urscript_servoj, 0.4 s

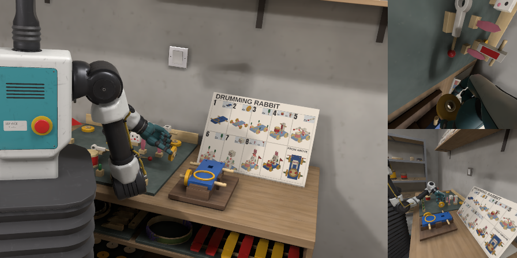R joints 6 16 106 -41 -104 -21, 322 -469 85, -59 -70 -40, 80 -43 -42, 33, tips 15 14 124, 15 78 125, 7 45 62, -10 42 56, -22 42 51. Torso joints 343. Base. Camera -1136 -70 690, 90 -29 -32, -28 -96 9
servoj([0.1116, 0.2801, 1.8444, -0.7123, -1.8104, -0.3583])
rq_move(167)
set_thumb([0.015, 0.014, 0.124])
set_index([0.015, 0.078, 0.125])
set_middle([0.007, 0.045, 0.062])
set_ring([-0.010, 0.042, 0.056])
set_little([-0.022, 0.042, 0.051])
set_torso([0.343])
set_base([0.000, 0.000, 0.0000])

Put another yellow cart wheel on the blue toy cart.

servoj([-0.0357, 0.3840, 1.8079, -0.7284, -1.7601, -0.2495])
rq_move(208)
set_thumb([0.016, 0.032, 0.122])
set_index([0.017, 0.060, 0.122])
set_ring([-0.011, 0.042, 0.056])
set_little([-0.021, 0.041, 0.051])
set_base([0.000, 0.000, 0.0003])
